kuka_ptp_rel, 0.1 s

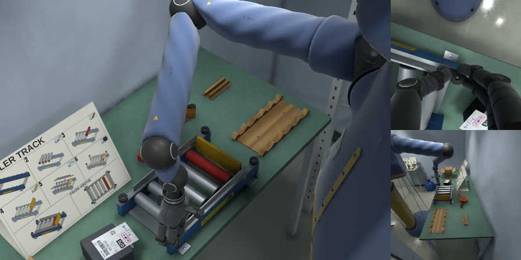R joints 81 31 -113 121 -70 -21 102, 530 -96 89, 0 0 -100, 24 97 0, 15, tips 0 -20 175, 15 12 176, -15 23 178. Torso joints 880. Base. Camera 296 779 1460, 14 -68 -72, -98 -20 1

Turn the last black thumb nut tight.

GRIP(1.9)
SET_thumb({thumb_x 0.0, thumb_y -8.0, thumb_z 2.0})
SET_index({index_x 0.0, index_y 4.2, index_z 1.2})
SET_middle({middle_x 0.0, middle_y 9.2, middle_z 2.1})
